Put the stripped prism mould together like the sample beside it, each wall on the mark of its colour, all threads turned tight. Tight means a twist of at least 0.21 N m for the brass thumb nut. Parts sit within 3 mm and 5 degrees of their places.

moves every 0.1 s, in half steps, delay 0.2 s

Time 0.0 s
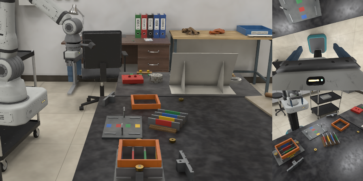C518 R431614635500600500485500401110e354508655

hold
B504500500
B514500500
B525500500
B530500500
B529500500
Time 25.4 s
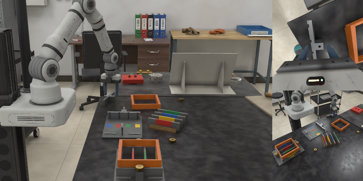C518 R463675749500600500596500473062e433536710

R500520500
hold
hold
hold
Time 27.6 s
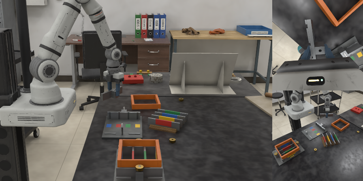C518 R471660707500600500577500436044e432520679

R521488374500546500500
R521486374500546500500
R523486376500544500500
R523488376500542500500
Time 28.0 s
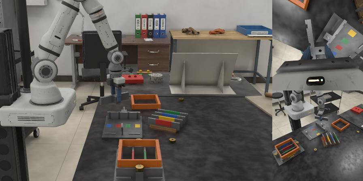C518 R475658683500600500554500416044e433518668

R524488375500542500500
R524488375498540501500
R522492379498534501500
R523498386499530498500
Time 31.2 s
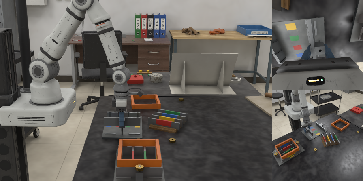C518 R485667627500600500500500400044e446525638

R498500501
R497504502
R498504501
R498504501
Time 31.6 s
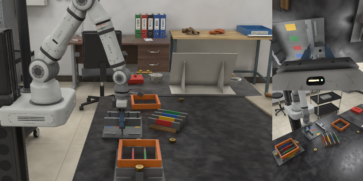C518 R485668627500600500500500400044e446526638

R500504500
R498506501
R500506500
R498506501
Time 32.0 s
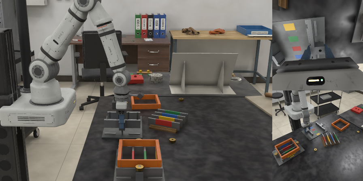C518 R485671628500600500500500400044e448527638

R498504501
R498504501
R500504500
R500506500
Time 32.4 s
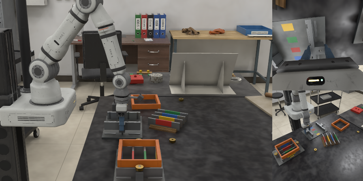C518 R485673628500600500500500400044e451529637

R498506501
R497504500
R499502498
R498500497
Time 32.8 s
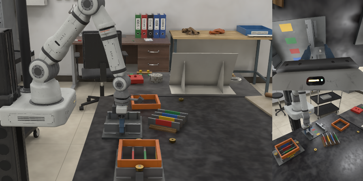C518 R485676628500600500500500400044e453531637

R498500497
R497502500
hold
R497498500
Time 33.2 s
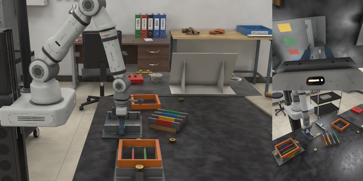C518 R485677627500600500500500400044e454532636

hold
hold
R500494500
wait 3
R499500498500500500510
R497502500
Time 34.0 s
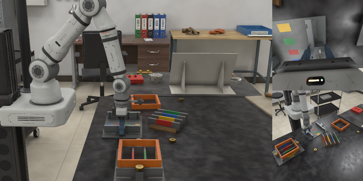C518 R485677627500600500500500400044e454532636

R497504500
hold
hold
hold
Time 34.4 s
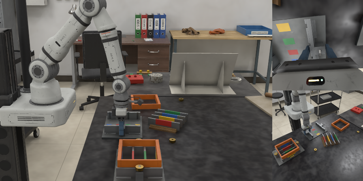C518 R485678627500600500500500400054e454532636

R503472500
R508444504
R527422512500506500500
R552414521500512500500
R576428529500518500500
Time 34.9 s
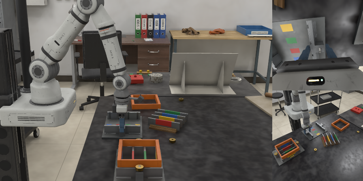C518 R485672627500600500500500400054e450529637

R592452537500522500500
R604476543501526502500
R608492545500528500500
R608502545500526500500
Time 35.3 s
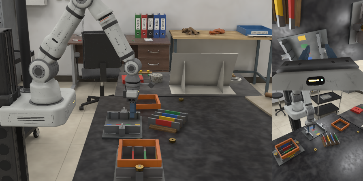C518 R500657633500600500487500401054e446525644

R604510543502524499500
R596524539502522499500
R581534533500518497500
R553540522499510498500
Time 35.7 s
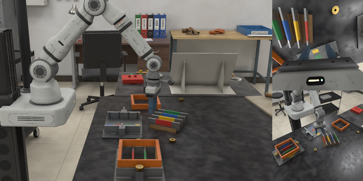C518 R527657644499600500466500406054e462537649

R527538512500504500500
R510524503502502499500
hold
hold
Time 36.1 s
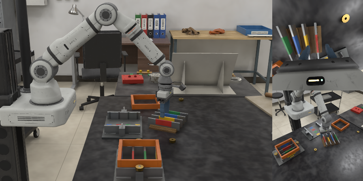C518 R537665648499600500459499409054e468544651

hold
R495514504500500500474
R491528505
R491536505
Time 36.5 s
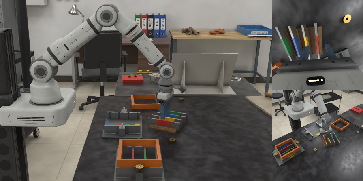C518 R537666648500600500459500409054e469545651

R496540501
R498538501
R500530500
R500516500
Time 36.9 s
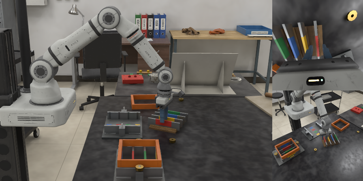C518 R535674649500600500459500409028e472549651

hold
hold
hold
R500500500500500500472
hold
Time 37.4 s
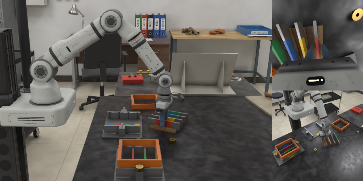C518 R536677649500600500459500409028e473550651

hold
hold
hold
hold
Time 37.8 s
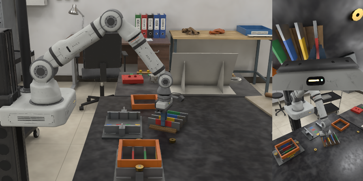C518 R536677649500600500459500409008e473550651

R497484500
R493456501
R477426503499510498500
R450406504500530500500
R422416505500548500500
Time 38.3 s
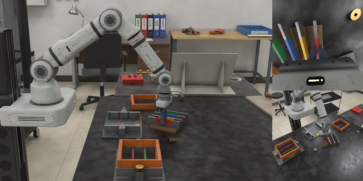C518 R535672649500600500458500409008e468544651

R408446506500558500500
R402476508500562500500
R402492508501564502500
R401502506501564502500
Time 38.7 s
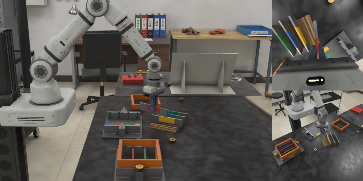C518 R520658650501600500432500426008e456532652

R401506506500564500500
R401510506500560500500
R401516506501556502500
R412522505501544502500
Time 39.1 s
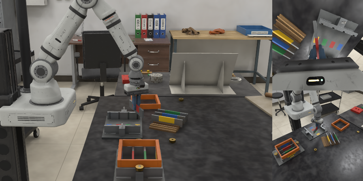C518 R499659652501600500406501466008e445524653

R440526504498526501500
R467520503498512501500
R487510500
hold
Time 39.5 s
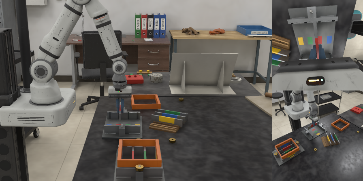C518 R480664653500600500400500499008e442522653

R500496500
hold
hold
R500502500
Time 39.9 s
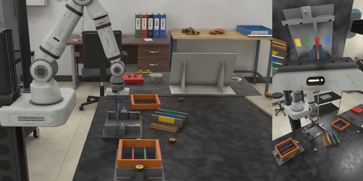C518 R479665653500600500400500500008e442522653

R500506500
R500506500
R500506500
R498506501
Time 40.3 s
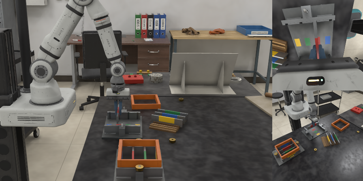C518 R479666653500600500400500500008e443522653

R500506500
R500504500
hold
hold
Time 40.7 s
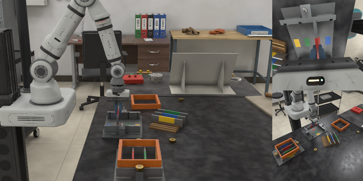C518 R479668653500600500400500500008e445523653

hold
R500510500
R500526500
R500534500
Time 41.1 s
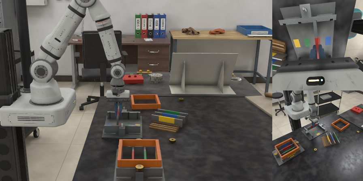C518 R479669653500600500400500500008e445524653

R500532500
R500524500
R500514500
R500504500
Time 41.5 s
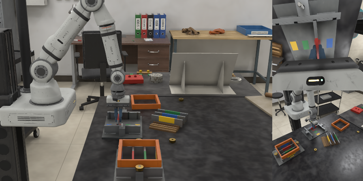C518 R479677653500600500400500500008e453529653

hold
hold
R500498500
hold
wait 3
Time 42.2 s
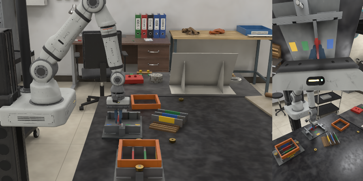C518 R479677653500600500400500500008e453530653

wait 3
R500500500500500500516
R500502500
hold
R500502500
hold
hold
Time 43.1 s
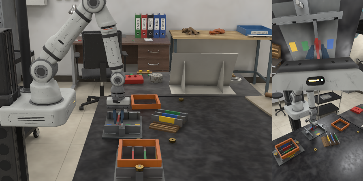C518 R479678653500600500400500500024e454530653

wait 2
R503472500500500500504
R511442504500498500500
R530420512500486500500
R556418523500472500500
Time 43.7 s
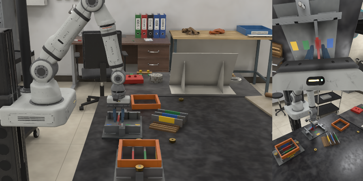C518 R480672653500600500400500500028e449526654

R583436532500460500500
R601462538500452500500
R610486544501446502500
R613502544501442502500
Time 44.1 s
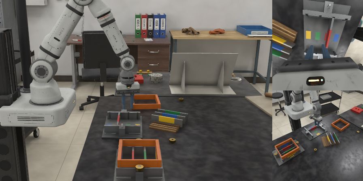C518 R494658659500600500403500477028e442522656

R612508542500440500500
R612510542500440497500
R610510544502442499500
R609512542502444499500
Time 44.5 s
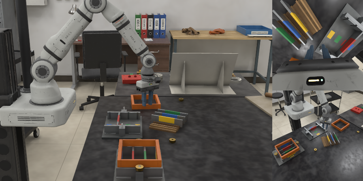C518 R518658668499600500422499437028e454530660

R605518540502452499500
R591522536499462498500
R567526524499476498500
R542526515502488499500
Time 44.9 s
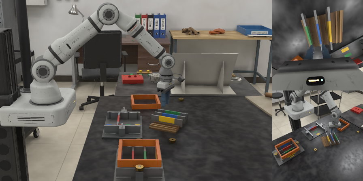C518 R543662678499600500455499411028e471548666

R519518508
hold
hold
hold
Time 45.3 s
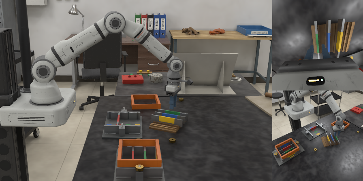C518 R549666680499600500459500409028e475554667

hold
hold
R500512500
R502528499
R502538499
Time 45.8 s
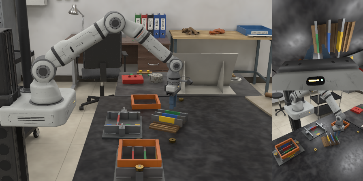C518 R549666680500600500459500409028e475554667

R499538498
R499534498
R498530501
R500518500
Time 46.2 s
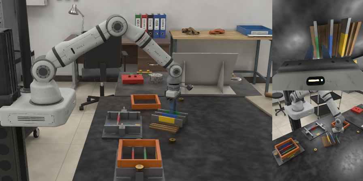C518 R549674680500600500459500409028e477558668

R500504500
hold
hold
R500500500500500500472
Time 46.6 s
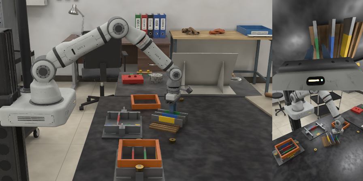C518 R549677680500600500459500409028e478561668

hold
hold
hold
hold
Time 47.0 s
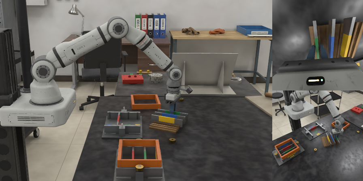C518 R549677680500600500459500409013e478561668

hold
R498494501
R496468498
R488436494500504500500
R464412483499520498500
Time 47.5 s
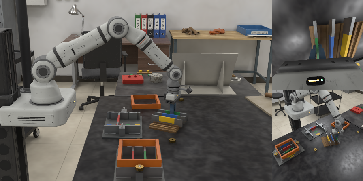C518 R549677680499600500459500409008e478560668

R437408471500538500500
R412430459500552500500
R398462450500562500500
R394488451500566500500
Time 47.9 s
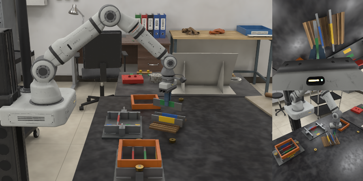C518 R539660675500600500442500418008e469546665

R395500453501566502500
R395506450500566503500
R395510450498564501500
R396514451500558500500
